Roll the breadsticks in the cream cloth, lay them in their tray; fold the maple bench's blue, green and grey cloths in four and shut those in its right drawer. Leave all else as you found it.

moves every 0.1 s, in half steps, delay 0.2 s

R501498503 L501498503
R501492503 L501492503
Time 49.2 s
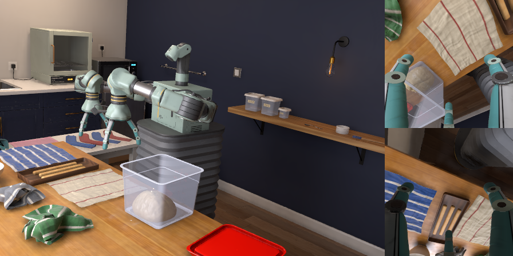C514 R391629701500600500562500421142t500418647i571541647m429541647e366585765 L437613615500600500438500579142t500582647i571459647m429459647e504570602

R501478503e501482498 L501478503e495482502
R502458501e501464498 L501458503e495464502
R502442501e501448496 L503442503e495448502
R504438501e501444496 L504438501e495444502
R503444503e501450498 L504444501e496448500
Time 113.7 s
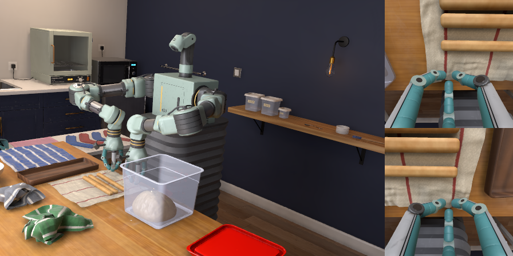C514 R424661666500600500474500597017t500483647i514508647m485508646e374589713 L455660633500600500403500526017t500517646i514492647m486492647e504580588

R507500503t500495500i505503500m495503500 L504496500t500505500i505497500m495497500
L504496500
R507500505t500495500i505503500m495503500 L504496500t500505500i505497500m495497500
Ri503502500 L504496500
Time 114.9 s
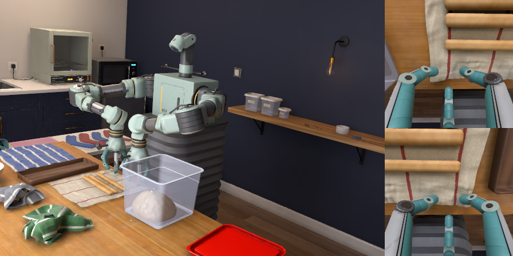C514 R427661667500600500474500597051t500466647i529516647m471517646e375590712 L456659632500600500403500526051t500534646i529483647m471483647e506579588

R507500505t500495500i504503500m496502500 L504496500t500505500i505497500m495498500
R507500505m497502500 L504498500
Rt500495500i505503500m496503500 L504498500t500505500i504497500m496498500
R507498503 L504496500i503498500m497498500
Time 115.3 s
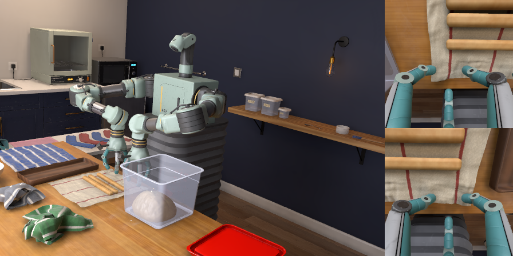C514 R427662667500600500474500597061t500461647i533519647m467519647e375590712 L457659632500600500403500526062t500539647i534481647m466481647e507578588

R507498503t500495500i505503500m495503500 L504496500t500505500i505497500m495497500
R507498503 L504496500
R507500505t500495500i505503500m495503500 L504496500t500505500i505497500m495497500
Ri503502500 L504496500
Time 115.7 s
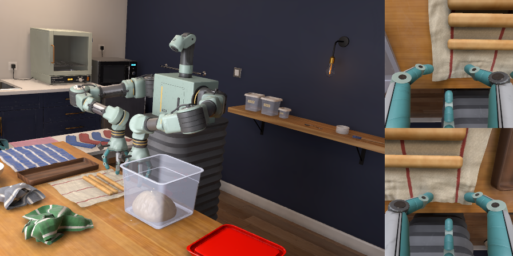C514 R428662667500600500474500597072t500456647i538522647m462522647e375590711 L457659631500600500403500526072t500544646i538478647m462478647e507578587

R507500505t500495500i504502500m495503500 L504496500t500505500i504498500m496497500
Rm497502500 L504496500i503498500m497498500
R507498505t500495500i505503500m496503500 L504496500t500505500i505497500m495497500
R507498505i504502500m497502500 L504496500
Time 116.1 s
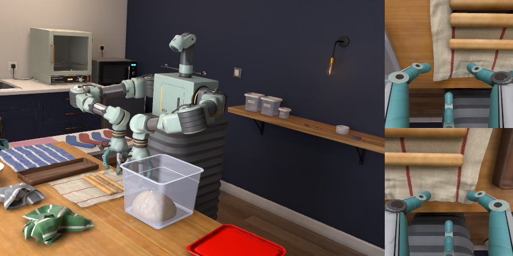C514 R429662668500600500474500597082t500451647i542524647m457525647e375591711 L458659631500600500403500526082t500550646i542476647m458475647e508578587

L504496500
Lm499500500
hold
hold
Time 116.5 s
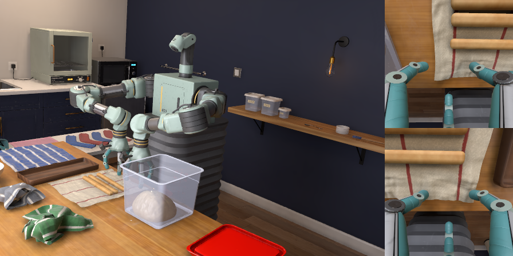C514 R430662668500600500474500597089t500447647i546526647m455527647e376591710 L458658631500600500403500526090t500553646i546473647m454473647e509578587

R502502501501500498500
R502506501
R502510501503500497500
R502512501503500497500
R502510501503500497500
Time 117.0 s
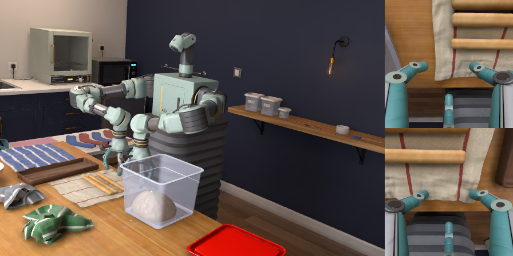C514 R430663668501600501474499597089t500447647i546526647m455527647e376592711 L458658631500600500403500526090t500553646i546473647m454474647e509578587

R502508501
R502504501501500498500
R501502503
hold
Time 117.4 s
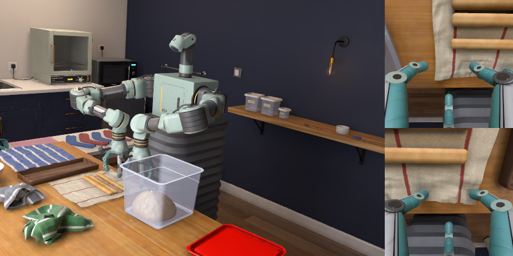C514 R430665668502600502474498597089t500447647i546526647m455527647e376593710 L458658631500600500403500526090t500553646i546473647m454474647e509578587

hold
R502500501t500503500i497498500m503498500
R503500499t500507500i492495500m508495500
Rt500511499i486492499m514492499
R503500497t500513499i483491498m515491498
R503500497t500511499i487493498m511493498
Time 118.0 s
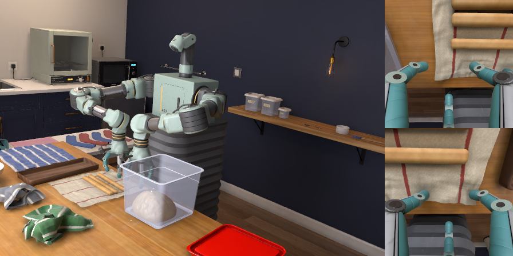C514 R430665668502600502474498597079t500452647i542524646m459524647e376593710 L458658631500600500403500526090t500553646i546473647m454474647e509578587

R503498497i493496499
R503498497t500501500i501500500m499500500
Rt500497501i505503502m495503502
R501498496t500491501i511506502m489506502
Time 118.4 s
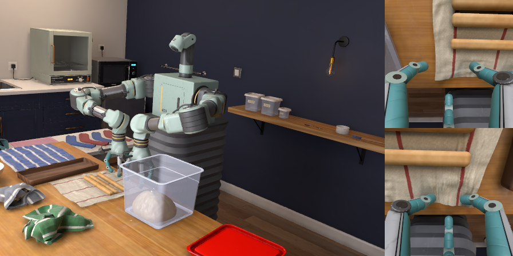C514 R430665667502600502474498597051t500464646i528516645m472516645e376593710 L458658631500600500403500526090t500553646i546473647m454474647e509578587

Rt500495501i506503501m494504501
R501500496t500494501i507504501m495503501
Rt500498500i504502501m500501500
R501500496i504502501
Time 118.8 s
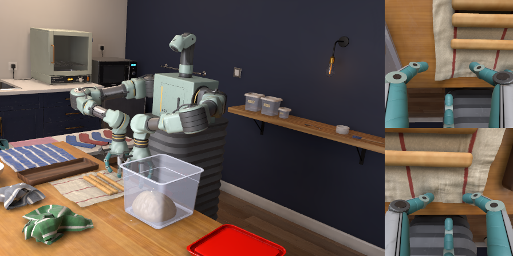C514 R431665666502600502474498597066t500458646i535520646m464521646e377593709 L458658631500600500403500526090t500553646i546473647m454474647e509578587

Rt500499500i501500501m501499500
R501500496t500506499i495496499m506496499
Rt500511498i489492497m512493497
Rt500513497i485491496m514492496
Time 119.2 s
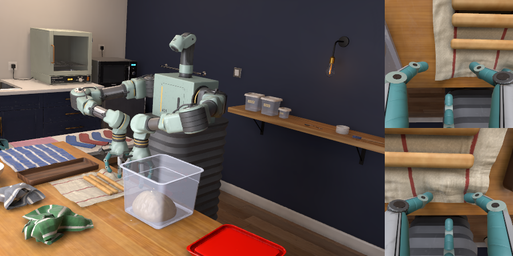C514 R431665665502600503474498597068t500457646i535521646m464521647e377593708 L458658631500600500403500526090t500553646i546473647m454474647e509578587

R502498501t500509499i490494498m509495498
Ri496498500m503498500
Rt500492502i510506503m490506503
Rt500489502i513508503m488507503
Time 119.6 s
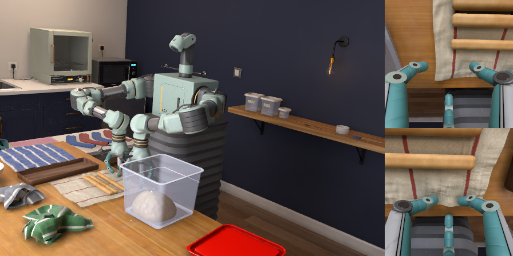C514 R431665665502600502474498597038t500470644i522513643m477513643e377593708 L458658631500600500403500526090t500553646i546473647m454474647e509578587

hold
Rt500494501i506504501
Ri505503501
hold
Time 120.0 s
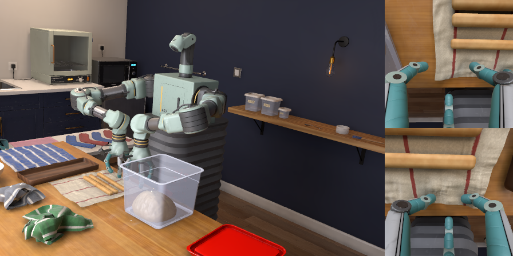C514 R431665665502600502474498597061t500461646i532519646m466519647e377593708 L458658631500600500403500526090t500553646i546473647m454474647e509578587

Ri504502501
R501502503i504502501
R501504503
hold
hold
Ri504502501
hold
Ri505503501
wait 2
R502506505i505503502
R504506506
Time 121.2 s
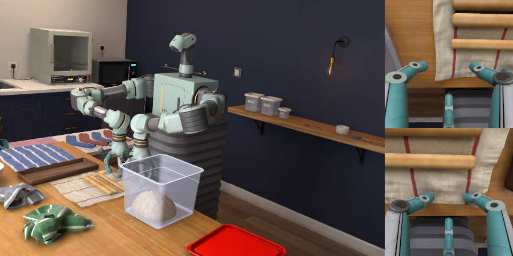C514 R431665665502600502474498597064t500459646i534520646m466520647e377593708 L458658631500600500403500526090t500553646i546473647m454474647e509578587

R505506509
R507506509t500500501i505503502
R506506511
R506506511
R508506512i503505501
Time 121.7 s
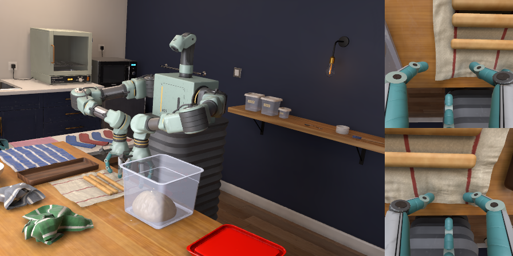C514 R432665665501600502474498597064t500460647i536519647m466520647e377593708 L458658631500600500403500526090t500553646i546473647m454474647e509578587

R508506512t500499500
R508506512
R508506512i501506501
R508506512i500506501
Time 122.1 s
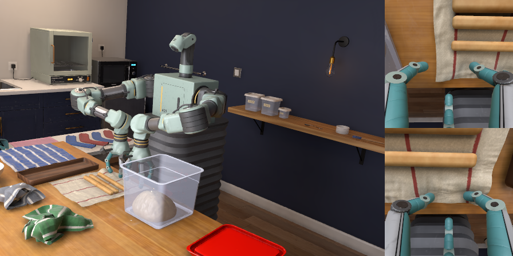C514 R432665666501600502474499597065t500460647i538519647m466520647e378593708 L458658631500600500403500526090t500553646i546473647m454474647e509578587

R508506512i499506501
R508506512i499505501
R510506513t500499499i498505501
R510506513
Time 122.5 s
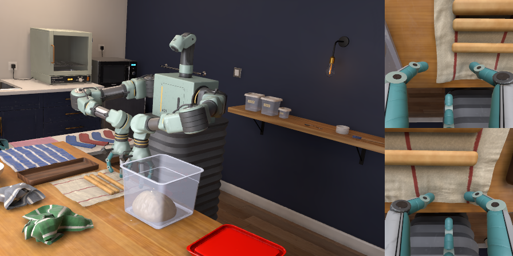C514 R433665667501600502474499597066t500460647i538521647m466520647e378594708 L458658631500600500403500526090t500553646i546473647m454474647e509578587

R510506513
Rt500501500i498503500
hold
Ri497502500
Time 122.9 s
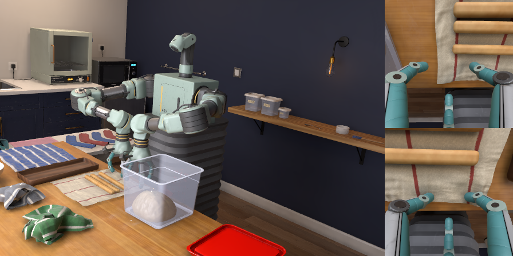C514 R434665668501600502474498596067t500459646i537522647m466520647e378594707 L458658631500600500403500526090t500553646i546473647m454474647e509578587

Ri497502501
Ri497501501
Ri496501501
R502502505t500500501 Lt500498500i498501500m502501500
R502496507501500498500i496500501 L502500507t500494500i493504500m508504500
R500490506t500502500i497498500m503498500 L501502509t500499500i499500500m501500500
R498484506498500499500t500507498i493495498m508495498 L502504512t500495500i495503500m505503500
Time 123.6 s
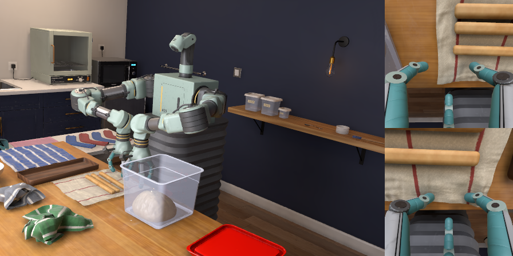C514 R434665668501600502474498596065t500459647i535522647m466520647e378594707 L458658631500600500403500526088t500552647i545474647m455474647e509578587

R494482504497500501500t500509498i491493497m511494497 L503504514t500497500i497502500m502501500
R491486505t500499500i502500500m498501500 L503504514i496503500m504503500
R486492507t500496501i505502501 L503506514t500493500i491505499m509505499
R482494508 L503506514t500499500i498501500m502501500
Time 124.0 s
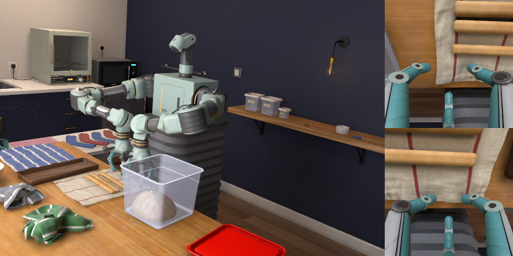C514 R434663669501600502474499596048t500466645i528517645m474515645e377592708 L458659632500600500403500526077t500547647i540477647m460477647e508579587

R477496510497500501500t500499501i501500501m498501501 L502506516t500495499i494503499m506503499
R474496511 L502506516t500498500i500500501m500500501
R472498510t500502500i497498500m503498500 L504506517t500496500i496502500m504503500
R474498511t500501500i499500500m501500500 L505506515i499500500m501500500
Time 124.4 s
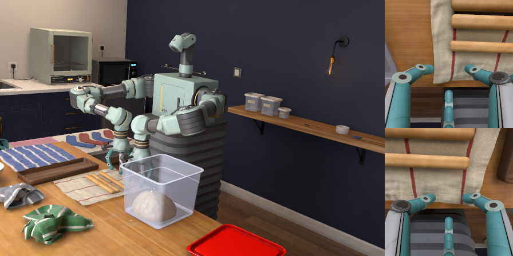C514 R431662670501600501474499596060t500462647i533519647m467519646e375591712 L459661634500600500403500526065t500542646i535480646m466480646e506580588

R477498510499500502500t500501500i499500500m501500500 L504504512t500499500i499501500m501501500
R481498510t500501500 L503502510t500496500i494503499m506503499
R489498506 L503500508t500497500i499501500m501501500
R494498504 L502500505t500496499i496503499m504503499
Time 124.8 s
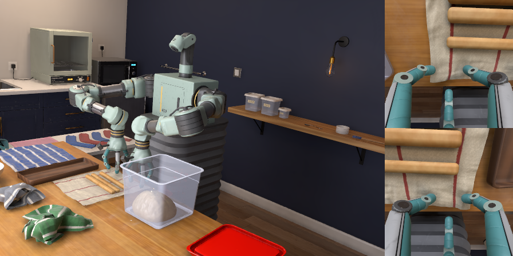C514 R426662671500600500474500596057t500463647i531519647m469518647e373590715 L459662636500600500403500526061t500540646i533481646m467481646e505581588

Lt500499500i501500500m499499500
L501498503
Li502499501m498499501
hold
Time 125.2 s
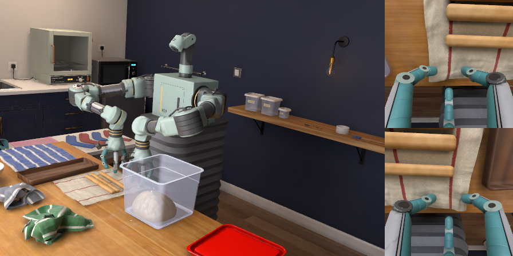C514 R425662671500600500474500596057t500463647i531519647m469518647e373590716 L459662637500600500403500526056t500536646i531482646m469482646e505581588

hold
R500498500 L500498500 B499500500
R497498497 L497498497 B497500500
R492496493 L492498493 B494500500
R489496489 L489496489 B492500500
R485496488 L485496488 B490500500
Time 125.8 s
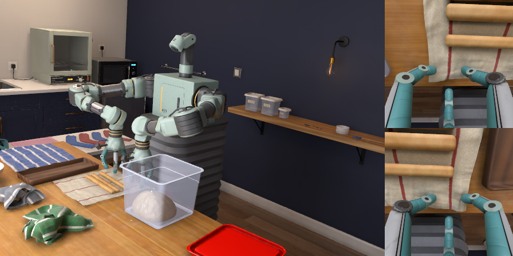C514 R425663671500600500474500596057t500463647i531519647m469518647e374590717 L459662637500600500403500526057t500536646i532482647m468482647e506581589

R481498484 L481498484 B488500500
R478498480 L476498480 B486500500
R475498477 L475498477 B485500500
R474496474 L474498474 B485500500
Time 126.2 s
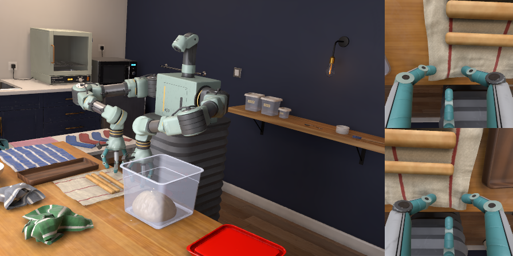C514 R425662672500600500474500596057t500463647i531519647m469518647e377589721 L460662638500600500403500526057t500536646i532482647m468482647e509581593

R472496472 L472498474 B484500500
R472498472 L472498474 B484500500
R472498474 L474498474 B485500499
R474498474 L474496474 B486500499
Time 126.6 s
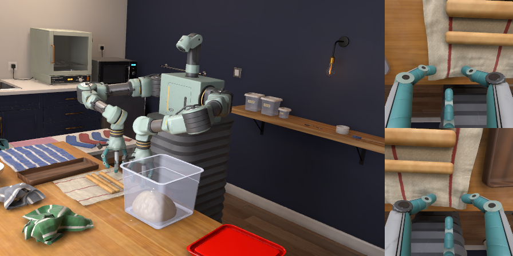C514 R426662672500600500474500596057t500463647i531519647m469518647e382588725 L460662638500600500403500526057t500536646i532482647m468482647e513580598

R475498477 L475498475 B486500500
R477498478 L477498478 B487500501
R481498482 L481498482 B489500500
R484498485 L484498485 B492500500
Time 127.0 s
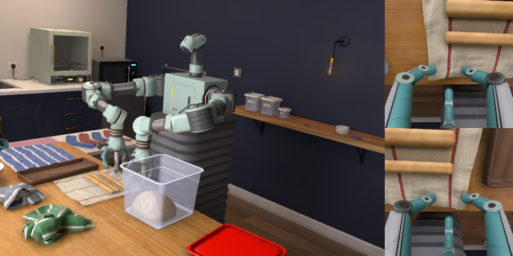C514 R425662672500600500474500596057t500463647i531519647m469518647e386588728 L460662638500600500403500526057t500536646i532482647m468482647e516580602

R487498489 L487498489 B494500500
R492498493 L490498492 B496500500
R495498496
hold
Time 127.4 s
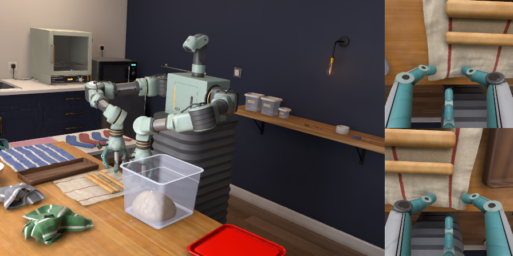C514 R425662672500600500474500597057t500463647i531519647m469518647e389587730 L459662637500600500403500526057t500536646i532482647m468482647e517580604

hold
hold
hold
R501504503 L501504503
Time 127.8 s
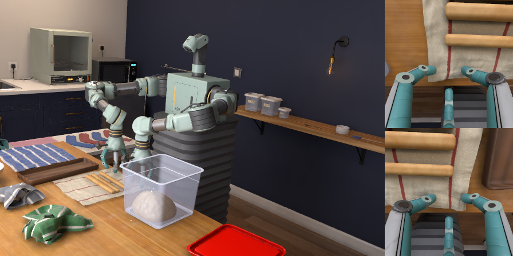C514 R425662672500600500474500596057t500463647i531519647m469518647e389587730 L459662637500600500403500526057t500536646i532482647m468482647e517580605

R501510503 L501510503
R501516503 L501516503
R502516501 L501516503
R505510504 L505512504
R506504507 L508504507
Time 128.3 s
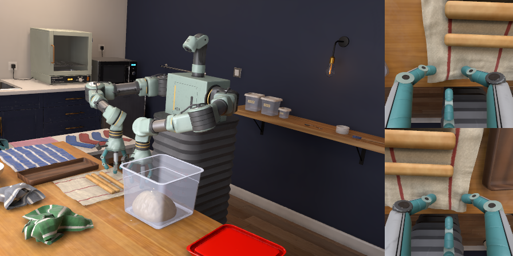C514 R425664672500600500474500596057t500463647i531519647m469518647e389589730 L459664637500600500403500526057t500536646i532482647m468482647e517581605

R509502510 L510502508
R511502511 L511502511
R511504511497500503500 L512502509497500503500i499499500
R512504513493500506500 L513504511495500507500
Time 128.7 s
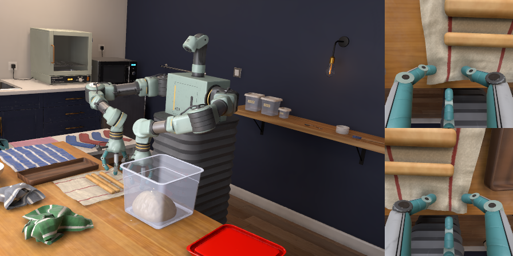C514 R425665672499600500474500596057t500464647i532518646m469518647e389589730 L460665638500600500403500526057t500536646i533483647m469482647e517582605

R512504513493500508500 L515504512492500510500i498498500
R513506516490500509500 L515504512492500510500
R514506514490500509500 L515504512489500511500i498497501
R512506513489500511500 L513504511489500511500
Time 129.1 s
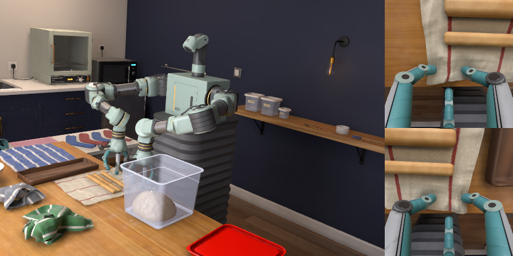C514 R427665674496600497473502596057t500463647i532518646m469518647e388589730 L461665639496600496404497526057t500536646i532483646m469482647e518582604

R512506513489500511500 L513504511489500511500
R512506513489500511500 L515504512491500512500i497497500
R513506516490500509500t500500499 L515504512491500512500
R513506516490500509500 L514504514491500512500i497496500
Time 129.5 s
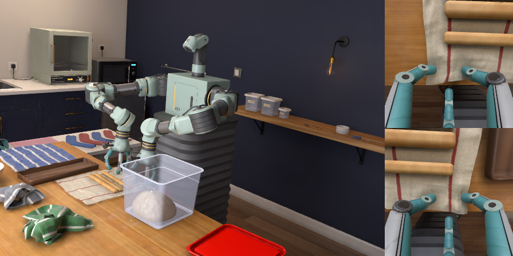C514 R428666675489599490473507596057t500463647i532517646m469518647e388590731 L462665640490599490404493527057t500536646i533483647m469482647e518582604

R512506513490500509500i498503500 L514504514491498512500
R512506513489502511500 L512504513491498512500i497497500
R512506513489502511500t500500501i496504501 L513504511491498512500
R512504513489500511500i496504501 L513506511489500511500
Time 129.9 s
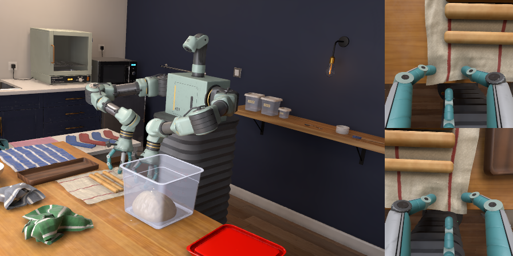C514 R429666676484597484472511595057t500463646i534517646m469518647e389590730 L464666642484597484404489527057t500536646i532482646m469482647e518583604

R512504513490500509500i496503500m501499500 L515506512489500511500
R512506513490500509500t500504499i492498499m506496499 L514506514490500509500
R512506513490502509500t500507498i489496497m510494497e504500489 L514504514492500510500i496497501
R514506514490500509500t500503499i494498499m504498499e507490481 L510504517491500512500e480498507
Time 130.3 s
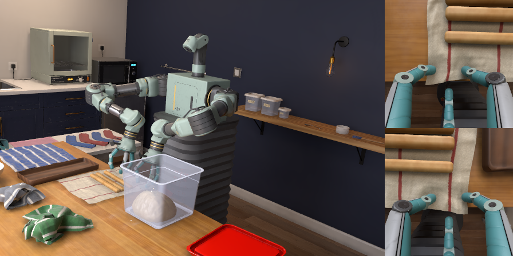C514 R431666678478595478472515595057t500463647i534518647m469518646e389591729 L465666643478595478405484528057t500536646i533482646m469482647e517584605

R515504510488500508500t500499501i498501501m498501501e513458462 L503506525492502514500i495498500e431442527
R513504511490500509500t500499501i500502501e524428441 L509506516493500512500i494498500e388374561
R508504512493500508500m498501501e524430445 L513504505495500507500i491499499e398372563
Re518454464 L515502495497498501500i489501499e437412546
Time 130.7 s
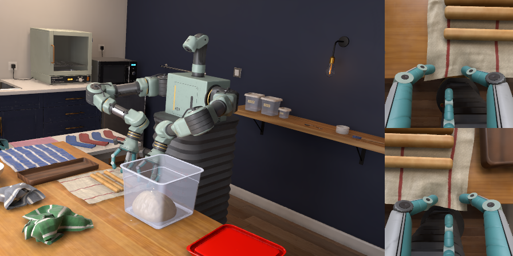C514 R432667679472592472471520594050t500466646i532515646m474515646e391585724 L466667646471592472407480529060t500536646i536479648m469482647e508577609

Li488501498
hold
Li491498499
hold
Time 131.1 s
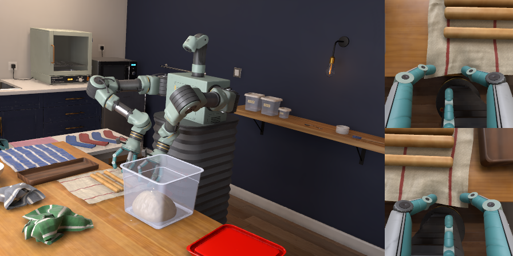C514 R433667680470590469470522593051t500465647i531514646m473516646e394579719 L467667645470590470407479530057t500536646i532482647m469482647e499565614

R500500504 L503500503
R499496502 L501496503e512506492
R499490502 L499492502e519506486
R498486499 L500488500i495497500e520506487
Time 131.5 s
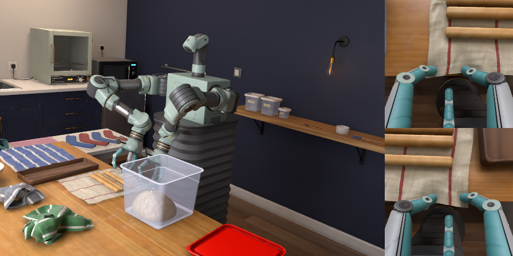C514 R433667680470590469470522593051t500465647i531515646m473516646e394579719 L467667645470590470407479530055t500536646i529482646m469482647e499565614

R495486496 L497486497i498498500e523506485
R492488493t500498500i502502500m496502500 L492488493i503500500e523508485
R487494489 L487494489i506502500e524512484
R483496483t500498500 L481496482e523512485
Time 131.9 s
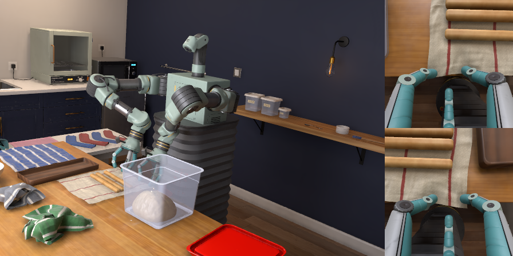C514 R432665679470591470470521593051t500466647i530517646m472516646e394577719 L466665644470591470407479529054t500536646i526480646m469482647e502566612

R480498481 L481498482e520510487
R481498482 L481498482e517508490
R486500486 L485500488i501500500
R492506493 L492506493
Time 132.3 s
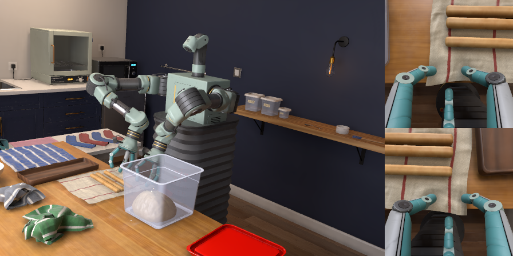C514 R429665676470591470470521593056t500464647i531518646m469518646e393577721 L463665641470591471407479529056t500536646i531481646m469482647e505567610

R496510499 L497508497
R500512500 L498512499
R500512500 L500510500
hold
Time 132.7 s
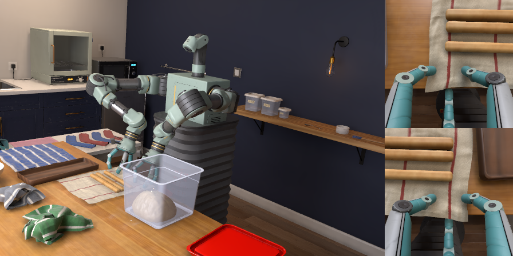C514 R428667675470591470470521593056t500464647i532518646m469518646e392578721 L462666640470591471407479529056t500536646i531481646m469482647e506569610

L502504501
Li500500501
Ri499500501 L500504500
hold
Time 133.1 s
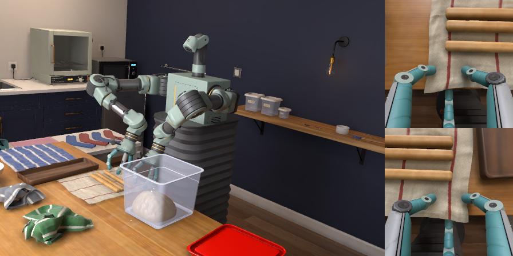C514 R428667675469590470470521593057t500464647i532518646m469518646e393578721 L462667640470591470407479529057t500536646i532482646m469482647e506569610

hold
R502504501i499501501 L502504501i499500501
R503504503 L503504503
R505504504 L505504504i499499501
R504504506i499501501 L504504506
R506504507 L506504507
R506504507i498502501 L506502507
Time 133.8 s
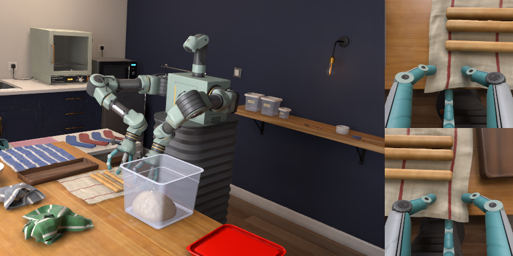C514 R428667675469590470470521593057t500463647i533518646m469518646e393578721 L462667640470590470407479529057t500536646i533483646m469482647e505570610

R508504507i497502501 L508502507i497498501
R508504507 L508502507
R507504509i495503501 L510502508i495497500
R507504509 L510502508
